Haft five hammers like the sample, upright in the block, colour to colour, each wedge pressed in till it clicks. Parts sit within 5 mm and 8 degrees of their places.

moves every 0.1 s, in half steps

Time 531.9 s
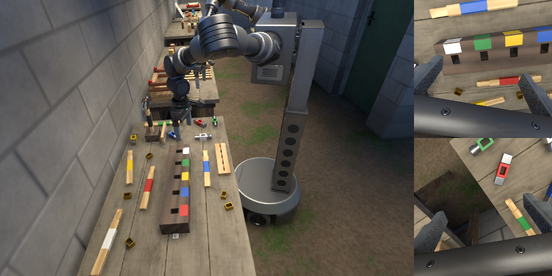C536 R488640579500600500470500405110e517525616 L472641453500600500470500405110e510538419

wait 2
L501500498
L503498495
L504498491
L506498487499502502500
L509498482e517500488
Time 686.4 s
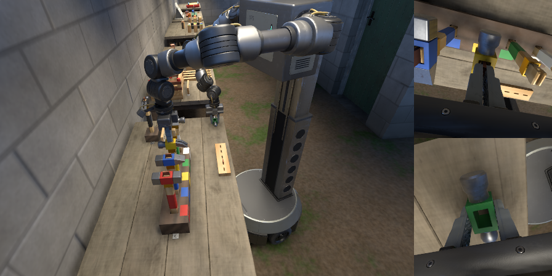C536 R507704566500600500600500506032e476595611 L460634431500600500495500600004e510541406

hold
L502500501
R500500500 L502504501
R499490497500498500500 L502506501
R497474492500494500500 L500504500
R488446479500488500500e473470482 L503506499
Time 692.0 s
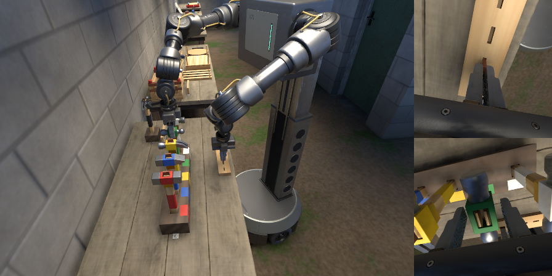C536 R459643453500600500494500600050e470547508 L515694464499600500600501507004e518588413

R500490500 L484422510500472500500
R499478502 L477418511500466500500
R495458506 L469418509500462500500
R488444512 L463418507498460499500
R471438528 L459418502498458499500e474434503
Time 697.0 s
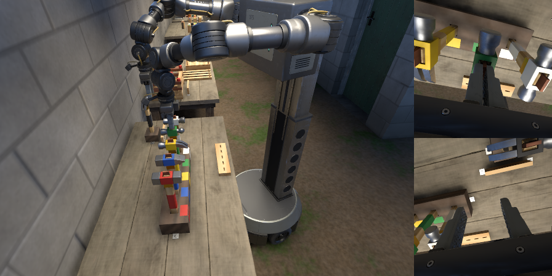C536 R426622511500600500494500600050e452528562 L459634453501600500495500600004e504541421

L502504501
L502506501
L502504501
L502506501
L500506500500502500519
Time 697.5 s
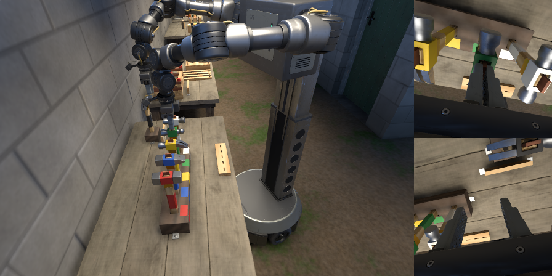C536 R427622511499600500494500600050e451528562 L459635453500600500495500600004e504542421

L500504500
hold
hold
L503498499
L504488500
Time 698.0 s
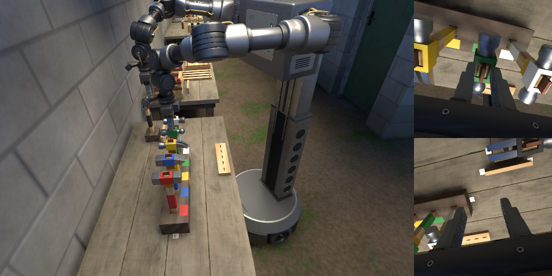C536 R426622511500600500494500600050e451528562 L459636453501600500496500600023e504542421

L507476499
L528466493
L554460486
L584462479e532464426
L603468477e538452427
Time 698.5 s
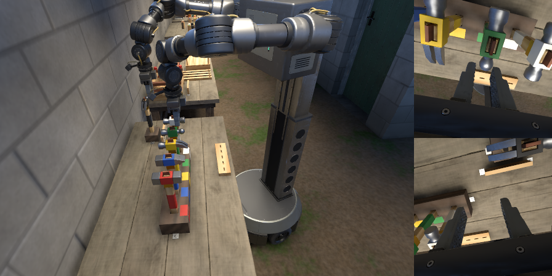C536 R426622511500600500494500600050e451528562 L469627451500600500496500600023e508535411

L609472478e540454433
L605474480e539462443
L581482489e528478460
L554494495e517494475
L526500497
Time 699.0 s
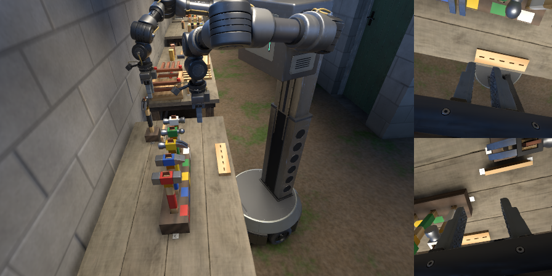C536 R427622511499600500494500600050e452528562 L491622447500600500496500600023e517527398

hold
hold
hold
hold
hold
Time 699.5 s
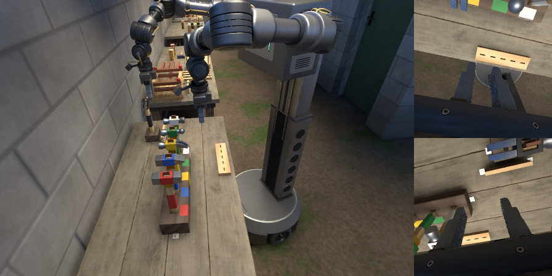C536 R427622511499600500494500600050e451528562 L492622447501600500496500600023e517527397

hold
hold
hold
hold
hold
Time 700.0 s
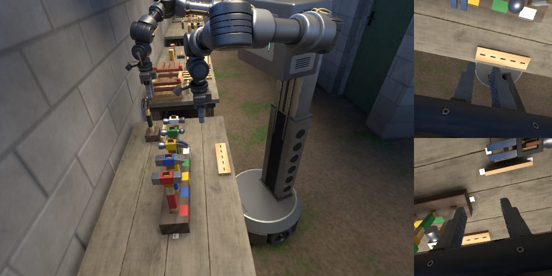C536 R427622511499600500494500600050e451528562 L492622447501600500496500600023e517527397

done
